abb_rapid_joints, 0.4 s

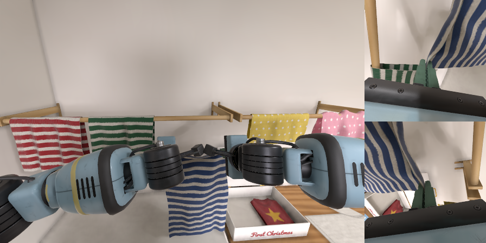R joints 130 40 -101 116 38 -70 -3, 602 -141 570, 92 6 -38, 38 2 93, 2. L joints 109 19 -77 107 25 -96 -11, 598 48 569, 93 6 -37, -37 -3 -93, 2. Torso joints 469. Base. Head 0 15. Camera 165 0 796, 97 0 -26, 0 -100 0
T_ROB_R: MoveAbsJ [129.7,39.6,-100.8,116.0,38.1,-70.4,-3.1], vmax, fine, tool0;
T_ROB_R: g_MoveTo 2.0;
T_ROB_L: MoveAbsJ [108.9,19.1,-77.2,106.5,25.1,-96.0,-10.8], vmax, fine, tool0;
T_ROB_L: g_MoveTo 2.0;
Set_torso [469.1];
Set_base [0.0,0.0,0.0];
Set_head [0.0,15.1];

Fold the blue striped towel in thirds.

T_ROB_R: MoveAbsJ [128.7,39.4,-101.2,115.1,40.6,-69.4,-4.4], vmax, fine, tool0;
T_ROB_R: g_MoveTo 3.0;
T_ROB_L: MoveAbsJ [108.2,19.2,-77.9,105.6,27.5,-95.3,-10.3], vmax, fine, tool0;
T_ROB_L: g_MoveTo 3.0;
Set_base [0.0,0.1,0.0];
Set_head [0.0,15.2];
